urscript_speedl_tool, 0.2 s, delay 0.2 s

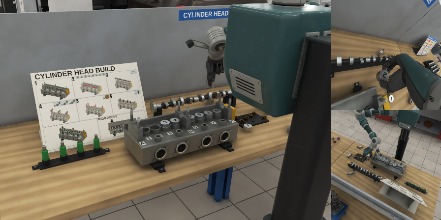R 201 434 1257, -1 100 0, 22 0 98, 27, tips 15 26 124, 24 68 125, 6 68 125, -11 42 56, -22 42 51. Base. Camera 640, 1 42 91, 100 -3 0

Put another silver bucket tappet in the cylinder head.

speedl(in_tool([0.190, -0.140, -0.009, -0.03, -0.02, -0.55]), a=5)
rq_move(223)
set_thumb([0.000, 0.000, 0.000])
set_index([0.000, 0.000, 0.000])
set_middle([0.000, 0.000, 0.000])
set_ring([0.000, 0.000, 0.000])
set_little([0.000, 0.000, 0.000])
set_base([0.000, 0.000, 0.00])
